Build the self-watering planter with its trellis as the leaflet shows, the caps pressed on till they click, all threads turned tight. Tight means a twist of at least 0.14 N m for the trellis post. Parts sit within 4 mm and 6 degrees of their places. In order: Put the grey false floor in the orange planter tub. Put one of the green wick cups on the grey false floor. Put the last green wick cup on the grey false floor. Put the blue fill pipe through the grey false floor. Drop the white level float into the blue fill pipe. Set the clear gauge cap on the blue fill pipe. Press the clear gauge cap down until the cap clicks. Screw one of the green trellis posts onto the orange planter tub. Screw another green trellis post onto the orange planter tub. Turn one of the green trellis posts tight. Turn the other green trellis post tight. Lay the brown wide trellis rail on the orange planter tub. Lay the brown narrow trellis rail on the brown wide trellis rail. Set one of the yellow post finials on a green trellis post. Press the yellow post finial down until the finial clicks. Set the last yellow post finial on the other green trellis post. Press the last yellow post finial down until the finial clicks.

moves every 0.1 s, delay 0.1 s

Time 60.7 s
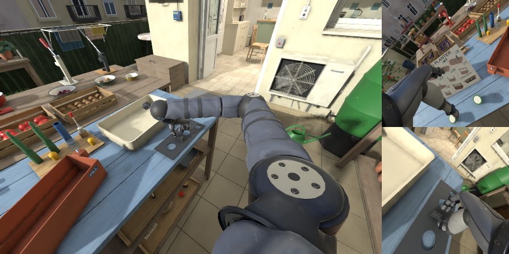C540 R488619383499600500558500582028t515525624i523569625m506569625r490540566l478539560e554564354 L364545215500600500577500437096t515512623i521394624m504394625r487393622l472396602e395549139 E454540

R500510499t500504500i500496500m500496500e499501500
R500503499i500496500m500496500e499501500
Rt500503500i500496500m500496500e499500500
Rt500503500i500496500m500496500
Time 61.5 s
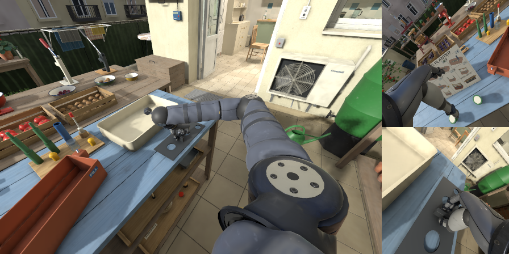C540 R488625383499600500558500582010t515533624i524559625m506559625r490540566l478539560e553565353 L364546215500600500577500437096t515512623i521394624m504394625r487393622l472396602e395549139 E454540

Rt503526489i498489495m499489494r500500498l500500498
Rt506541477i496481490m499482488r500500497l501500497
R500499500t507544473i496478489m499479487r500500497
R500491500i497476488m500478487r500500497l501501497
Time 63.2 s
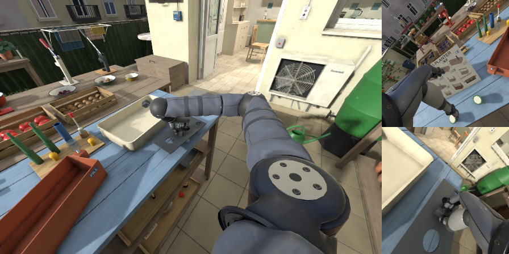C540 R488616383499600500558501582005t517537623i524558625m507557625r490542556l478542551e554563354 L364546215500600500577500437096t515512623i521394624m504394625r487393622l472396602e395549139 E454540

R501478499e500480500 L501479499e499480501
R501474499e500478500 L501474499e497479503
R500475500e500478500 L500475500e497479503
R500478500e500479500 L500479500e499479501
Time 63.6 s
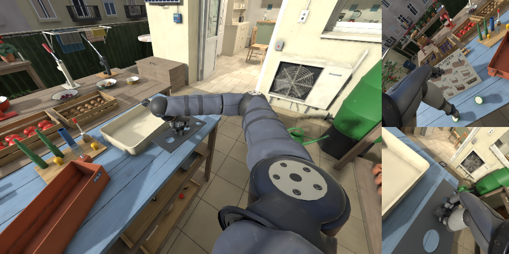C540 R488614383499600500558500582005t517537623i524558625m507557625r490543556l478542551e554563354 L364544215500600500577500437096t515512623i521394624m504394625r487393622l472396602e395550140 E454540

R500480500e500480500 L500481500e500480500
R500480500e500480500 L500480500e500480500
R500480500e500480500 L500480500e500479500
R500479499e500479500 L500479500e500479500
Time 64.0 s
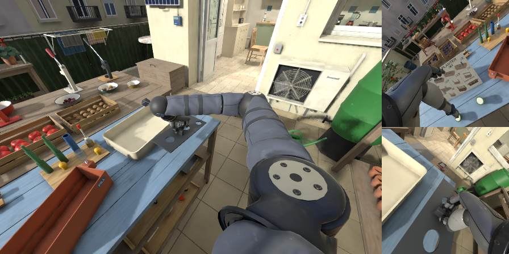C540 R488614383499600500558501582005t517537623i524558625m507557625r490543556l478542551e554563354 L364544215500600500577500437096t515512623i521394624m504394625r487393622l472396602e394550140 E454540

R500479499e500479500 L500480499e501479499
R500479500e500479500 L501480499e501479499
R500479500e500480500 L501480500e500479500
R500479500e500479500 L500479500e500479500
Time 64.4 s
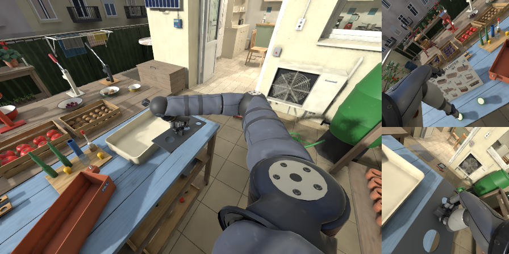C540 R488614383499600500558501582005t517537623i524558625m507557625r490543556l478542551e554563354 L364544215500600500577500437096t515512623i521394624m504394625r487393622l472396602e394550140 E454540

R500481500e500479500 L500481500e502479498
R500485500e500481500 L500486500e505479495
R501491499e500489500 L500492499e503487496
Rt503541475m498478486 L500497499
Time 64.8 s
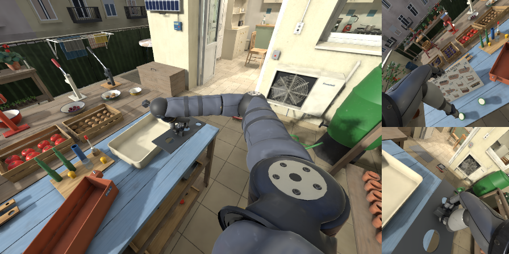C540 R488616383499600500558501582005t517537623i524558625m507557625r490543556l478542551e554563354 L364546215500600500577500437096t515512623i521394624m504394625r487393622l472396602e395550139 E454540

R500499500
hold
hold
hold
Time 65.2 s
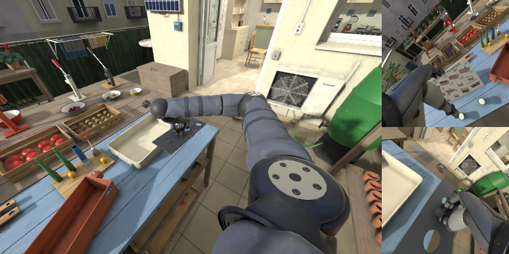C540 R488616383499600500558501582005t516537623i524558625m506557625r490543556l478542551e554562353 L364546215500600500577500437096t515512623i521394624m504394625r487393622l472396602e396549139 E454540

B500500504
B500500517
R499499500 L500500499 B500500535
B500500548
